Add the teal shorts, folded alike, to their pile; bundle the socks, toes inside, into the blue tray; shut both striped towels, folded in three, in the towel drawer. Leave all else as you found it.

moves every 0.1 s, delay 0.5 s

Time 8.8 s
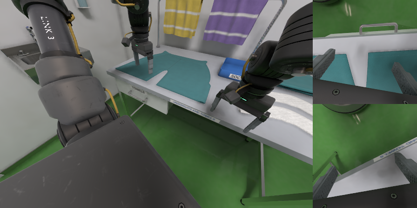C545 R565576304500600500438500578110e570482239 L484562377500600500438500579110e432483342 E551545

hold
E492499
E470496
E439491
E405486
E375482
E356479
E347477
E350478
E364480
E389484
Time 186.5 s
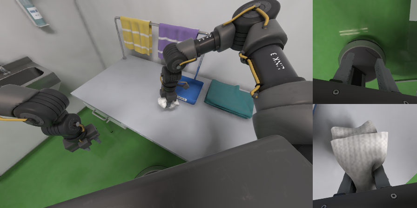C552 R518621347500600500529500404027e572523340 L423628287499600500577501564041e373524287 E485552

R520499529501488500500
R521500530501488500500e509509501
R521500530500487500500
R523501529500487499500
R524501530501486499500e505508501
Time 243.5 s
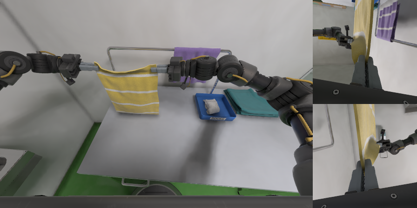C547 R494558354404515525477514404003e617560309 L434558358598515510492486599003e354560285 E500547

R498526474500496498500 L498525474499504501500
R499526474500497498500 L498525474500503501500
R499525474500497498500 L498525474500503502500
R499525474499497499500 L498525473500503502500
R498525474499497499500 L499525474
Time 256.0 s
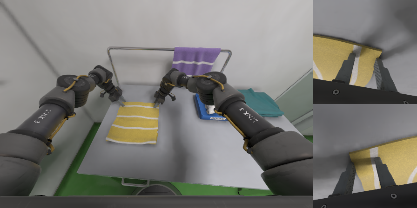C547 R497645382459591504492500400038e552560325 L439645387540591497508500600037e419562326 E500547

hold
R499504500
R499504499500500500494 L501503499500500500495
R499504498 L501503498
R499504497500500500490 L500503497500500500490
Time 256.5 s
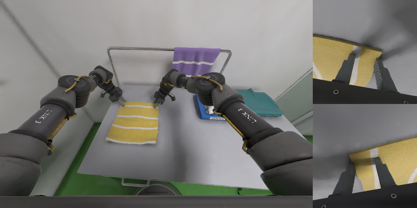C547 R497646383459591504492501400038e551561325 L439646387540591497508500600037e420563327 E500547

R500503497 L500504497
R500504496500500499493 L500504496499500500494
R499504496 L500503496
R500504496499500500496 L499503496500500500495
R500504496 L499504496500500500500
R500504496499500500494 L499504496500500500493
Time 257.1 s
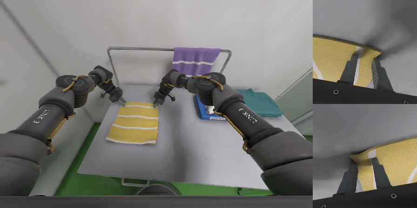C547 R496646382459591504492501400028e552560326 L439646387540591498508499600027e417563326 E500547

R499504496 L500504496
R500504496500500499494 L500504496499500500493
R500504495500500500494 L499504495499500500493
R500504495 L499504496
R500505497499500500500 L499504496499500500495
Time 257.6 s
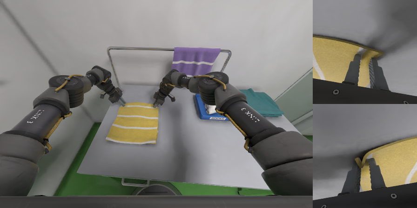C547 R496646381459591504492501400013e555560326 L439646385541591498508499600014e414562326 E500547

hold
R500504498499499499490
hold
hold
hold
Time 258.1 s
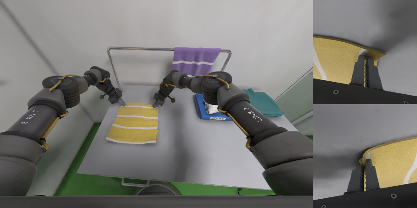C547 R496646379459591505491501400005e557560326 L439646383541591498508499600000e410562325 E500547

L499497500500500501510
L499495500499500501540
L499496502499500501540
L500500504499501501537
L500500504
hold
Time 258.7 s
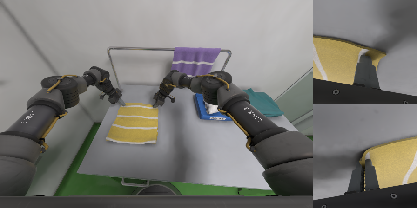C547 R496646379459591504492501400004e556560326 L439646383541591497508499600000e410562325 E500547

hold
hold
hold
hold
L500501501
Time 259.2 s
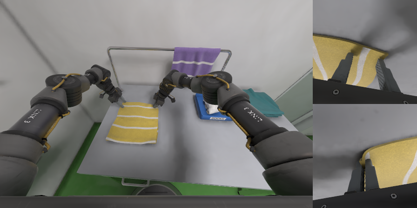C547 R496646378459591504492501400004e556560326 L439644384540592496509501600046e414561326 E500547

L500502501
hold
hold
L500500500
hold
hold
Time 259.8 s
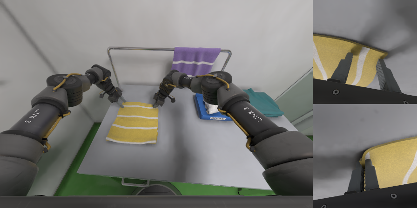C547 R496646379459591504492501400004e556560326 L439644384540592496509501600046e415561326 E500547

L500501502501499499500
L501502503
hold
L501501501
hold
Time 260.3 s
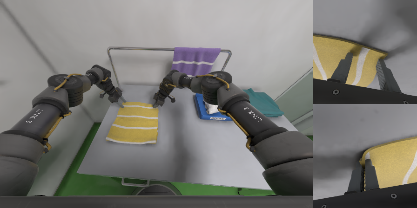C547 R496646379459591504492501400004e556560326 L439645384540592496509501600046e414561326 E500547

hold
L500502501
L501503501
L501503500
L502503500
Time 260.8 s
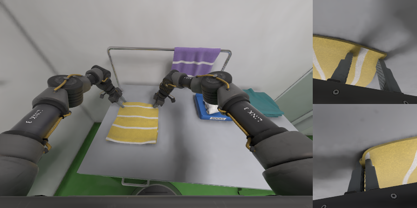C547 R496646379459591504492501400004e556560326 L439645385541591497508500600046e414562326 E500547

L501504500
hold
L501504500
hold
L501504500500500500495
L501504499
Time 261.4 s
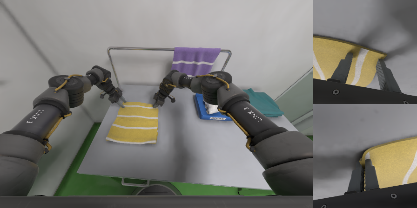C547 R496646379459591504492501400004e556560326 L439646385541591497508500600046e415562326 E500547

L501505499500500500490
L501505499
L500504499500500500497
L500504498
L500505498500500500496
hold
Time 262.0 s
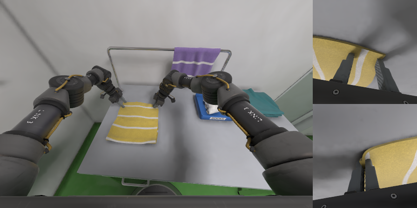C547 R496646379459591504492501400004e556560326 L439646385541591497507500600041e414562326 E500547

L500505498499500500495
hold
L500505498500500500497
hold
L500505498500500500495
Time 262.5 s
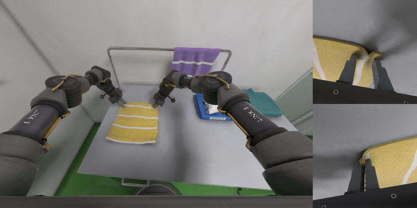C547 R496646379459591504492501400004e556560326 L439646384541591498507499600029e412562325 E500547

L500505498
L500505498499500500496
L500505497
L500505497500500500493
L500505496500500501493
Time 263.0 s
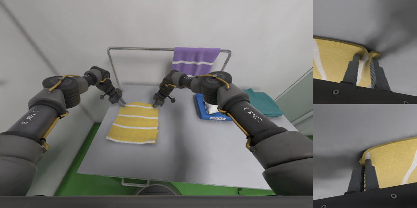C547 R496646379459591504492501400004e556560326 L439646384541591498507499600021e411562325 E500547

hold
L499505498
hold
L500506499499500500490
hold
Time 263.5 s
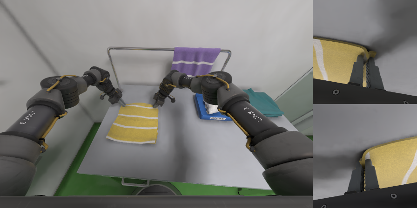C547 R496646379459591504492501400004e556560326 L439646383541591498507499600006e408562324 E500547

hold
hold
L500505498
R500499498 L499501496
R500493495500500500500 L499495494500501499500
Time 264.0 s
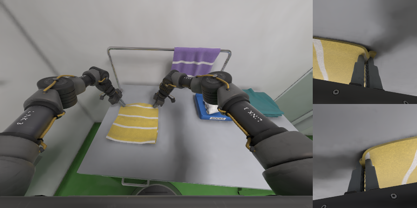C547 R496646379459591504492501400004e556560326 L440646382541591498507499600004e408562324 E500547

R500485492501500501500 L499488492501501499500
R500478489502500501500 L499481490
R500476486502500501500 L499478488502500499500
R500477485502500501500 L499478487503500498500
R499479484503500502500 L499480486504500497500
R499479483504500502500 L499481486504501497500
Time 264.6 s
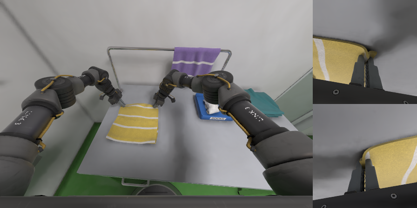C547 R496644377459591504492501400004e560558326 L439645380541591497508499600004e403561322 E500547

R499479482504499502500 L499482485504501497500
R499480481505499502500 L498483484505500497500
R499484480505500502500 L498486482505500497500
R498486479505500503500 L497488481505500497500
R498489478506499503500e519493497 L498490480506501496500
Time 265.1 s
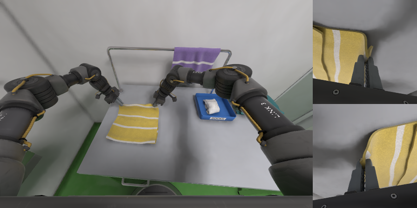C547 R496633370458590509492506401004e572551326 L439635375543590502508494600004e387557316 E500547

R499491477508499503500e519496497 L498492480507501495500
R499492475509499503500e516498497 L498494477508501495500
R498494474509499503500 L497495477508501495500
R498496475509499503500 L497497476508501496500
R498497477509499503500 L498497479509501496500
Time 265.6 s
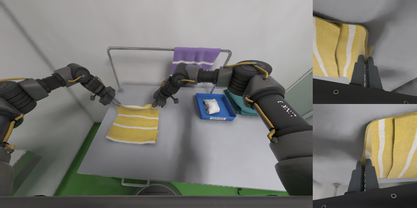C547 R495625361454588516492513401004e582548324 L438628367547588509508486599004e373557306 E500547

R499503477509498503500 L498502478510502495500
R499507477510498503500 L498505479510502495500
R498510477510498503500 L498508480510502495500
R498513478511499503500e504521498 L498510481510502495500
R498515479510498503500 L498512481510502495500
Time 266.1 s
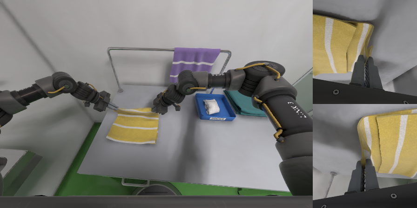C547 R494622349450582528492528404004e589549323 L436625356554582519508473596004e360561293 E500547

R498515479510498503500 L498512481510501496500
R499514480510499502500 L498512482510501497500
R499515480510499502500 L498512482509501497500
R498515481509498502500 L498513483509501497500
R498517481509498502500 L499514483509501497500
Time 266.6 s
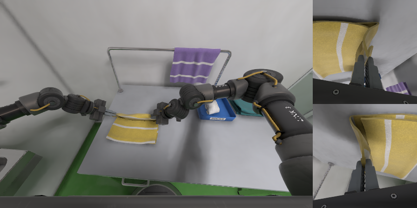C547 R493626338445574540493543410004e591558322 L435628346561574530508457590004e351566279 E500547

R498517482510499502500 L499515484509501497500
R499518482509499501500 L499516485509501498500
R500514487508499501500 L500513488507501498500
R500510491506499501500 L500509491505501499500
L500505496503501499500
